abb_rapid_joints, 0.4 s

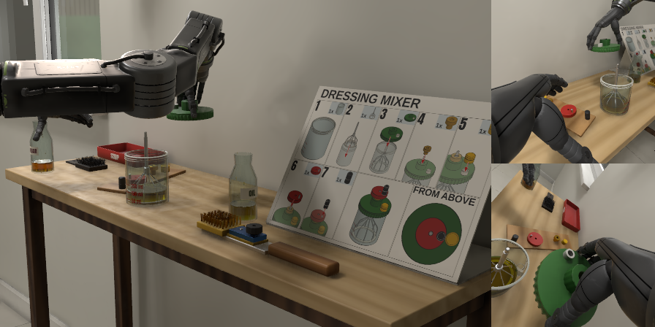R joints 88 28 -69 69 97 -74 -28, 622 -86 199, 2 0 -100, 40 92 1, 81, tips 12 -17 101, 17 93 102, 3 94 103, -10 91 102, -24 86 87. L joints 16 65 -17 132 74 -43 42, 448 154 142, 4 -67 -75, -94 22 -25, 81, tips 13 25 95, 18 -103 96, 3 -104 97, -11 -104 93, -24 -100 75. Torso joints 684. Base. Camera -256 -1255 394, 65 73 -21, 74 -67 1
T_ROB_R: MoveAbsJ [87.9,28.4,-69.4,68.7,97.4,-73.8,-28.3], vmax, fine, tool0;
T_ROB_R: g_MoveTo 80.6;
T_ROB_R: Set_thumb [12.4,-16.8,100.5];
T_ROB_R: Set_index [17.2,93.1,102.1];
T_ROB_R: Set_middle [3.1,93.7,103.3];
T_ROB_R: Set_ring [-10.2,90.8,101.8];
T_ROB_R: Set_little [-23.8,86.2,86.7];
T_ROB_L: MoveAbsJ [16.0,64.8,-16.6,131.6,74.1,-43.0,41.5], vmax, fine, tool0;
T_ROB_L: g_MoveTo 80.6;
T_ROB_L: Set_thumb [12.9,24.9,94.5];
T_ROB_L: Set_index [17.8,-103.4,95.7];
T_ROB_L: Set_middle [3.2,-103.8,96.7];
T_ROB_L: Set_ring [-10.6,-104.4,93.4];
T_ROB_L: Set_little [-24.2,-100.2,75.4];
Set_torso [684.1];
Set_base [0.0,0.0,0.0];

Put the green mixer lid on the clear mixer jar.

T_ROB_R: MoveAbsJ [93.7,29.6,-80.3,70.9,115.2,-74.7,-45.7], vmax, fine, tool0;
T_ROB_R: Set_thumb [10.4,0.1,103.6];
T_ROB_R: Set_index [15.3,76.6,106.3];
T_ROB_R: Set_middle [4.2,84.9,104.8];
T_ROB_R: Set_ring [-9.3,81.8,103.8];
T_ROB_L: MoveAbsJ [12.0,44.8,-21.4,130.9,48.8,-42.7,61.7], vmax, fine, tool0;
T_ROB_L: Set_thumb [12.9,24.8,94.5];
T_ROB_L: Set_middle [3.9,-103.9,96.7];
T_ROB_L: Set_ring [-10.6,-105.1,92.6];
T_ROB_L: Set_little [-24.1,-100.2,75.3];
Set_torso [683.1];
Set_base [0.2,0.0,0.0];
